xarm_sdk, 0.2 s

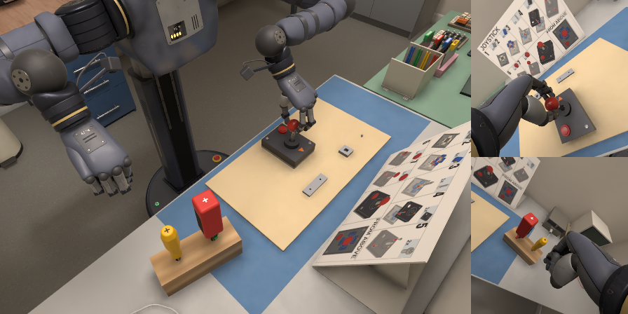R 419 -380 1111, 0 0 -100, 100 0 0, 0, tips 21 44 80, 17 47 124, 7 43 74, -10 40 67, -22 39 60. L 462 65 969, 0 1 -100, -100 0 0, 26, tips 15 -25 125, 24 -66 125, 6 -67 125, -10 -42 56, -22 -41 51. Base. Camera 819 -462 1585, -48 42 -77, 70 71 -5
right.set_servo_cartesian([418.7, -380.5, 1110.8, -179.9, 0.1, 90.0])
right.set_gripper_position(0)
right.move_thumb(20.9, 43.8, 80.3)
right.move_index(17.4, 46.7, 124.2)
right.move_middle(6.6, 43.4, 74.4)
right.move_ring(-10.1, 40.4, 66.6)
right.move_little(-22.4, 38.8, 59.9)
left.set_servo_cartesian([462.1, 65.2, 969.5, -179.8, 0.4, -90.1])
left.set_gripper_position(233)
left.move_thumb(15.2, -25.3, 124.6)
left.move_index(24.0, -66.0, 125.2)
left.move_middle(5.6, -67.2, 125.3)
left.move_ring(-9.9, -42.4, 56.3)
left.move_little(-21.7, -41.4, 51.1)
base.move(0.0, 0.0, 0.0)

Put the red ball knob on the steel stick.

right.set_servo_cartesian([418.7, -380.4, 1110.9, -179.9, 0.1, 90.0])
right.set_gripper_position(5)
right.move_thumb(20.8, 43.9, 80.3)
right.move_index(16.8, 48.1, 125.2)
right.move_little(-22.1, 38.0, 60.6)
left.set_servo_cartesian([462.5, 64.9, 964.8, -179.9, 0.4, -90.1])
left.set_gripper_position(102)
left.move_thumb(16.2, -39.3, 121.3)
left.move_index(23.0, -59.7, 123.9)
left.move_middle(6.0, -60.9, 123.1)
left.move_ring(-10.2, -41.9, 56.6)
left.move_little(-21.4, -41.4, 51.1)
base.move(-0.1, 0.0, 0.0)
